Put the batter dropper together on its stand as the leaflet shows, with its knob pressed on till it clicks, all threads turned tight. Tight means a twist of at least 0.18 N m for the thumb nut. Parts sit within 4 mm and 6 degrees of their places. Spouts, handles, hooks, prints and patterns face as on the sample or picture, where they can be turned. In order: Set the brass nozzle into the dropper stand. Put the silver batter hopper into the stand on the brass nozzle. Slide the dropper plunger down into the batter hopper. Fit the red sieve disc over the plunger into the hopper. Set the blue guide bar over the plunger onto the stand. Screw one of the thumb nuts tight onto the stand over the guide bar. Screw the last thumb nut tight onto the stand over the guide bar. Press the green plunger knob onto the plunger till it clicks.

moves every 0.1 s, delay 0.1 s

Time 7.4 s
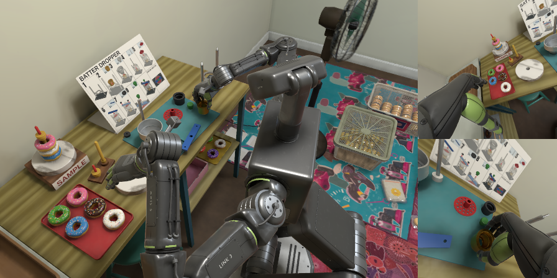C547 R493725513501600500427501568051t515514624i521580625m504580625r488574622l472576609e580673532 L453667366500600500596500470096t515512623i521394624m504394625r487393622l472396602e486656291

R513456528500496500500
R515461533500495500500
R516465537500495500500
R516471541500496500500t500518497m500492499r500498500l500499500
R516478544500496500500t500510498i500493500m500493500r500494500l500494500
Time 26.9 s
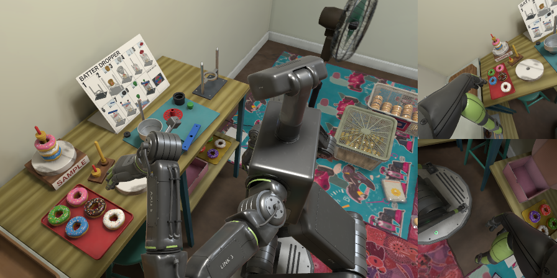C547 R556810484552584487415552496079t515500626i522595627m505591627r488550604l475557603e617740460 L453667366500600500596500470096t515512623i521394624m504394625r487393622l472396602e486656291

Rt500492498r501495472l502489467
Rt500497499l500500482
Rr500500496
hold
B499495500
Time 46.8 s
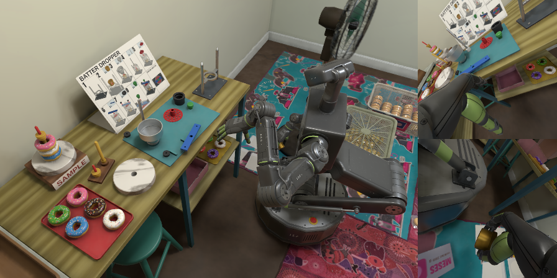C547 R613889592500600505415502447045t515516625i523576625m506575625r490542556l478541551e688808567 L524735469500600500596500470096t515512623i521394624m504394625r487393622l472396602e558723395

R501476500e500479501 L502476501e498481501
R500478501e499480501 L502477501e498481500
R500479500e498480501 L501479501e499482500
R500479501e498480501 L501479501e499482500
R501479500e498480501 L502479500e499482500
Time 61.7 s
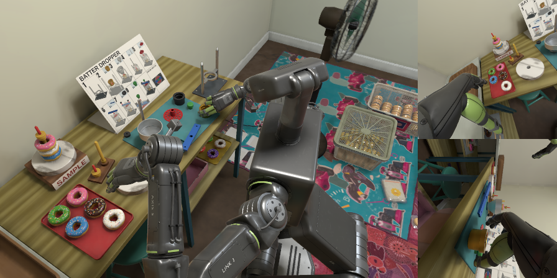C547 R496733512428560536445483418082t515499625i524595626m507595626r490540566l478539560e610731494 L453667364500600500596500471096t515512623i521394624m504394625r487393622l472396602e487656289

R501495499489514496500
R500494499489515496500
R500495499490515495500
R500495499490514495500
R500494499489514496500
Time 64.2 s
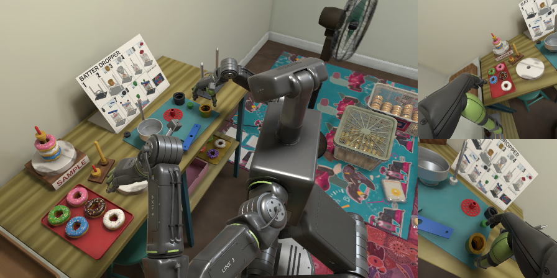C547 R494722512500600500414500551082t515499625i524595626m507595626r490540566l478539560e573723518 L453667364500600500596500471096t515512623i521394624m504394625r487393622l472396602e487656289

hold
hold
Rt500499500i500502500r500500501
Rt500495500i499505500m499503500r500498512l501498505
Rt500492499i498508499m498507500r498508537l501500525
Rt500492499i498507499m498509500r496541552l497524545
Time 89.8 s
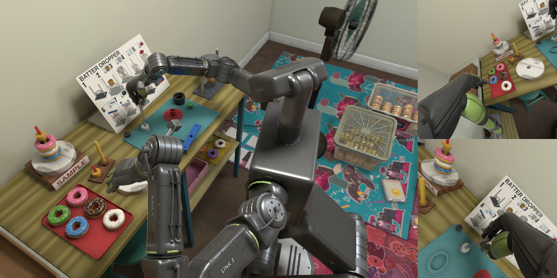C547 R428703490498600500407498536008t515531624i522554626m504555625r488553622l472558610e518683513 L453667364500600500596500471096t515512623i521394624m504394625r487393622l472396602e487656289

Rt501509498i499496498m500500499
Rt501512497i499496498m500500499r500498500
Rt500507498
R502498500t501508498i500494498m500497499
R504488502t501509498i500493498
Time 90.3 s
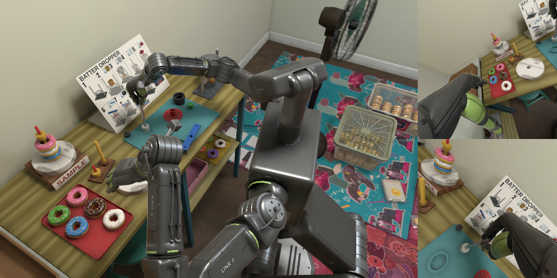C547 R428704490498600500407498536004t515534623i521552625m504554625r488549622l472551610e518683513 L453667364500600500596500471096t515512623i521394624m504394625r487393622l472396602e487656289

R507477506
R516469515500501500500t501511497i499493497m501495498r500499500l500498500
R524466524t501510497e512484511
R529465531500502500500t501511496i499493497m501494497e519483514
R531467533500503500500t501513496
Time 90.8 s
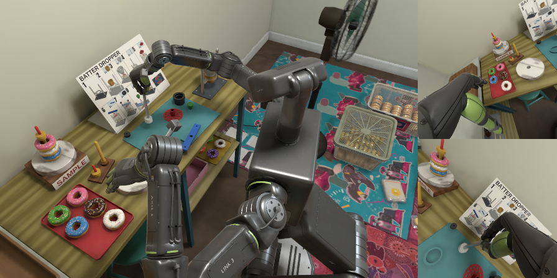C547 R434692496498600500407498536002t515535624i521549625m504554625r488548622l472549610e522678516 L453667364500600500596500471096t515512623i521394624m504394625r487393622l472396602e487656289

R532469534t501514495i499492497
R532469534499502500500m500493497r500499500
R533470534499502500500
R533471535500502500500
R533473535500502500500t502514496i499492497m501492496
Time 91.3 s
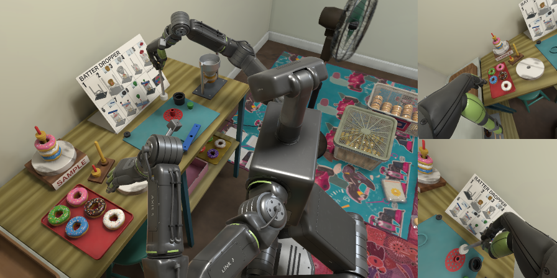C547 R451675514498600500408498540001t515536623i521549625m504554626r488547622l472549610e535672524 L453667364500600500596500471096t515512623i521394624m504394625r487393622l472396602e487656289

R534474535500503499500
R534475536500503499500
R534476536500502500500t501515495i498492497m500490496
R535478537500502500500
R536479537500502500500
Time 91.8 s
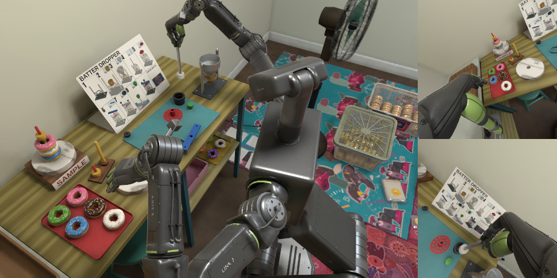C547 R469662533498600500410499544000t515536624i522548625m504554626r488547622l472549610e547667528 L453667364500600500596500471096t515512623i521394624m504394625r487393622l472396602e487656289

R536482537501502500500
R536486538501503500500t501516495i499492497m502490495
R537491539500503500500e515493502
R537497538500502500500
R533510534500502500500
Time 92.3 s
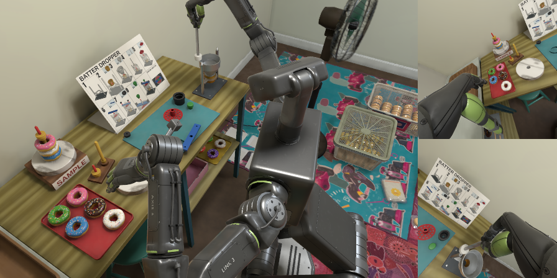C547 R488653554498600500412498548000t515536624i520546624m503553626r488547622l472549610e557664530 L453667364500600500596500471096t515512623i521394624m504394625r487393622l472396602e487656289

R527522527501502500500i500495498
R517527516
R508524506
R503514500
Rm501489494
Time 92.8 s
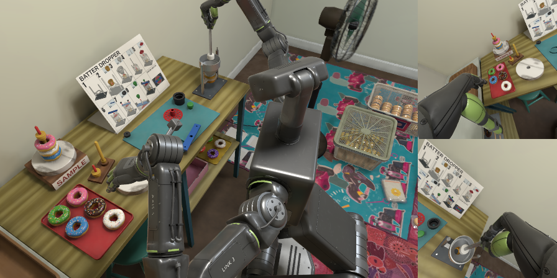C547 R499663566498600500413498550000t515536624i521546624m504553626r488547622l472549610e569670531 L453667364500600500596500471096t515512623i521394624m504394625r487393622l472396602e487656289

hold
hold
hold
hold
R500499498t500516494i499497499m502488493
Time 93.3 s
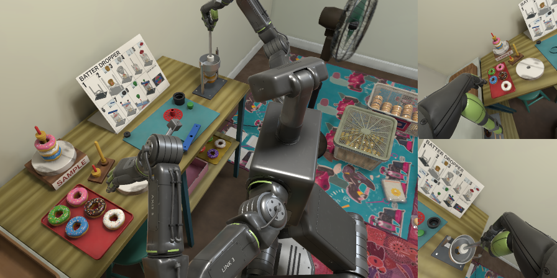C547 R500665566498600500413498550000t515536624i521545624m503553626r488547622l472549610e570670531 L453667364500600500596500471096t515512623i521394624m504394625r487393622l472396602e487656289

hold
R500500498t501515495i499494497m502489494
hold
hold
hold
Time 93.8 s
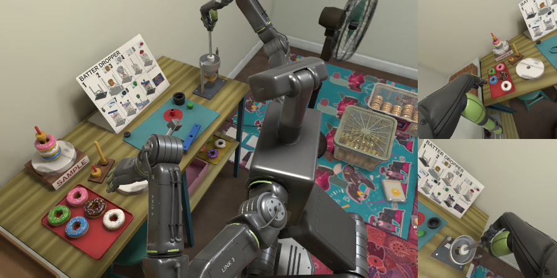C547 R499665566498600500413498550000t515536624i520546624m505554626r488547622l472549610e570670531 L453667364500600500596500471096t515512623i521394624m504394625r487393622l472396602e487656289

R501508498502500501500
R501518497504500502500
R502528497503500502500
R502533498
R501534499
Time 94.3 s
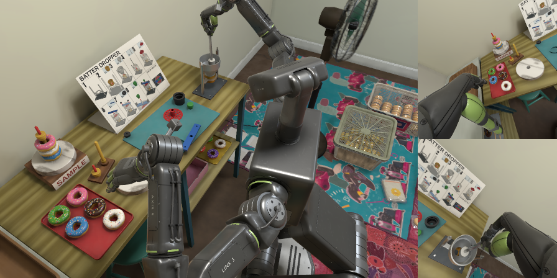C547 R499672566496600504413495550000t514536624i520545624m505555626r488547622l472549610e577674531 L453667364500600500596500471096t515512623i521394624m504394625r487393622l472396602e487656289

R501533499
R501530498i500497499
R501526498t503516494
R501521499
R501516499t504516495i499495498m500487493
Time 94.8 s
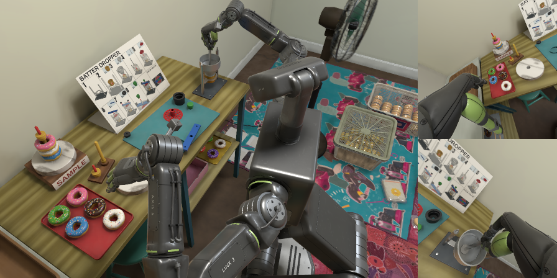C547 R499689565496600504413495550000t513536624i521544623m505555627r488547622l472549610e588675529 L453667364500600500596500471096t515512623i521394624m504394625r487393622l472396602e487656289

R501508498
Rm500486492
Rm500487493
R501501500
Rt503512496i500497499m500491495
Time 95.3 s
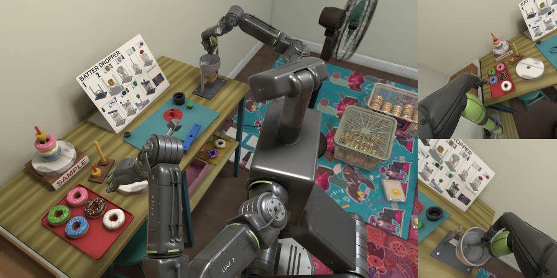C547 R499693565496600503413495550000t514536625i520543623m505555626r488547622l472549610e590675529 L453667364500600500596500471096t515512623i521394624m504394625r487393622l472396602e487656289

R501501499501498500500t501504499i500499500m500497499
R501501499501496500500t500499500i500501500m501501500r500501500l500501500
Rt500497500i500503501m501503500r500504500l500504500
R502501500500499500500t501496500i500505501m501505500r500506500l500505500
Rt501489500i500521502m500511500r500519500l500520500
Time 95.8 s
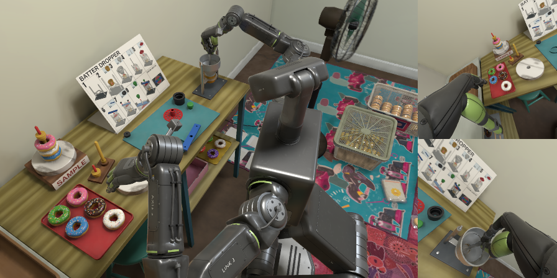C547 R499693565496600504412494547003t513533625i520545623m505557626r488548622l472550610e590675529 L453667364500600500596500471096t515512623i521394624m504394625r487393622l472396602e487656289

Rt501493500i501523502m499512499r500517501
Rt501497500i500517501m499507499r500509499l501512499
R500498498i500506500m499501500r500505500
R500490498t500491500i500510500m499509500r500511500l500511500
R497482495r500512500
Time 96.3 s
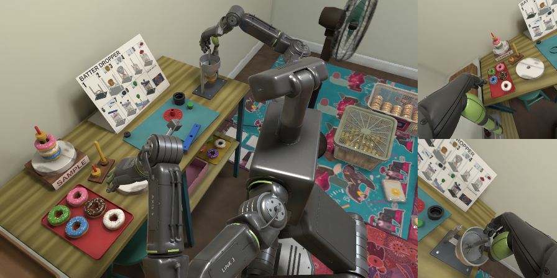C547 R499693565496600504412495546027t515526625i521568626m504568626r488566621l473569609e590675529 L453667364500600500596500471096t515512623i521394624m504394625r487393622l472396602e487656289

R488487482500501500500
R478498469
R473508462499502499500
R472514461
R472517461499502499500
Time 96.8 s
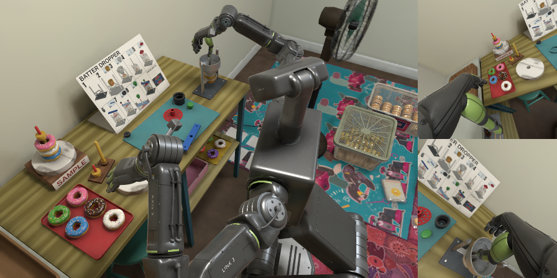C547 R490690555497600504412495548046t515516625i521577626m504577626r488578622l472580610e583676530 L453667364500600500596500471096t515512623i521394624m504394625r487393622l472396602e487656289

R472519462499502499500e469505503
R472520462499502499500e467505502
R473521462499502500500e466505501
R474523463498502500500e466508499
R474523464498502500500e462510497
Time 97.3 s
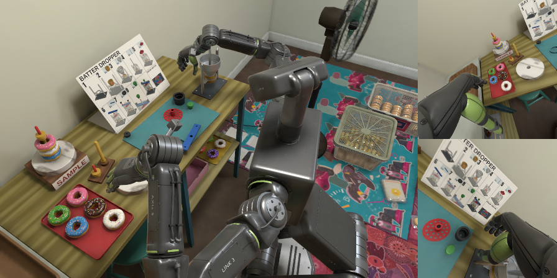C547 R475701535499600502414498552046t515516625i521577626m504578626r488578622l472580610e570679532 L453668364500600500596500471096t515512623i521394624m504394625r487393622l472396602e487656289

R475526465499503499500
R476529467499502499500
R478531470499502500500
R482532474
R488529481500501500500
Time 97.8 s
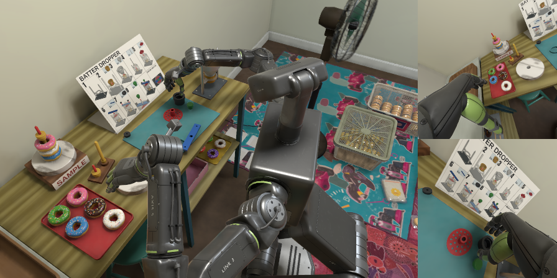C547 R461715517500600500417500556046t515516625i521577626m504578626r488578622l472580610e553684530 L453667364500600500596500471096t515512623i521394624m504394625r487393622l472396602e487656289

R494524489
R498513495
hold
R501500500
hold
